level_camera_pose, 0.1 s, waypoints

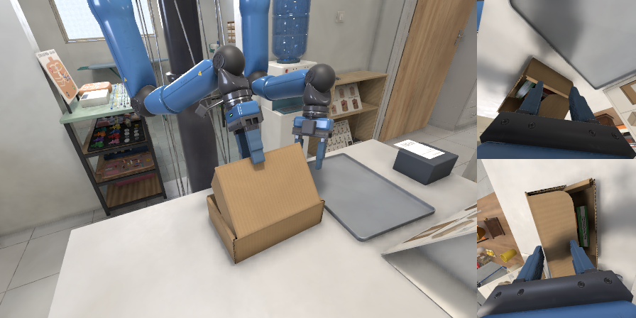R 18 269 462, 20 88 -42, -37 47 80, 52. L 173 337 537, -15 92 -36, 83 -8 -55, 51. Base. Camera 1234, -3 51 86, 100 5 0
R505567365520588458463547580052 L543584384485592464583492445051 B500500500

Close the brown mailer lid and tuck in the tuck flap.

R505567365520588457463547580052 L542587378472594479555497416070 B500499500
